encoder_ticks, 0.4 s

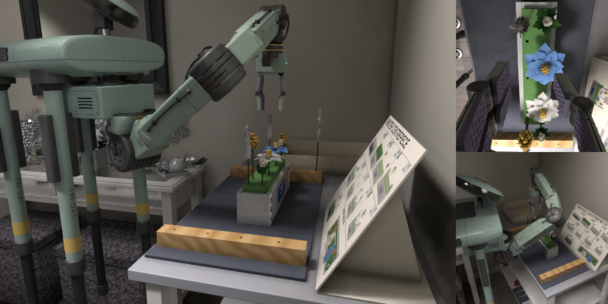R joints 15 121 -62 95 127 -112 -4, 517 279 286, -2 -1 -100, 99 17 -2, 46. Torso joints 605. Base. Camera 899 -707 383, -46 86 -22, 88 47 -3
2217,3425,1346,3133,3497,778,2004,46,605,0,0,2048

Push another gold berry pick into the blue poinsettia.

1991,3436,1252,2953,3437,767,2015,46,604,0,0,2048
